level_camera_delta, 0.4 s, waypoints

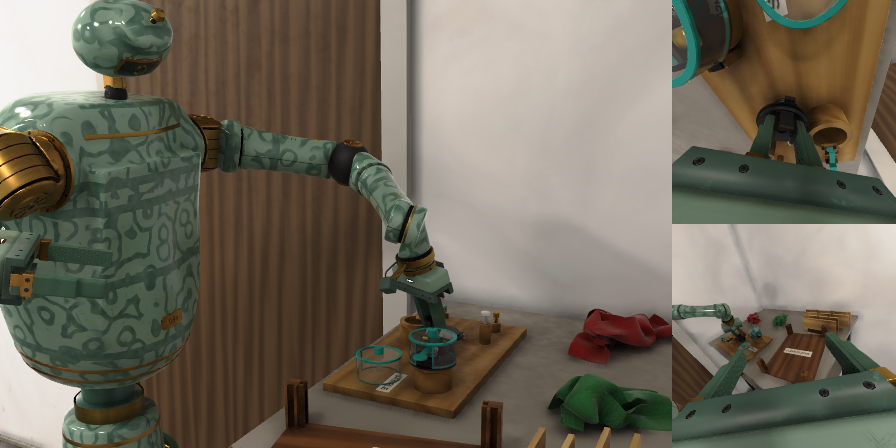R -280 225 830, 95 20 23, 23 4 -97, 110. L 172 467 1305, 26 95 16, -53 0 85, 27. Base. Camera 544, 0 20 98, 100 2 0

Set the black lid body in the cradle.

R500500500500500499500 L500489500500504500491 B500500500
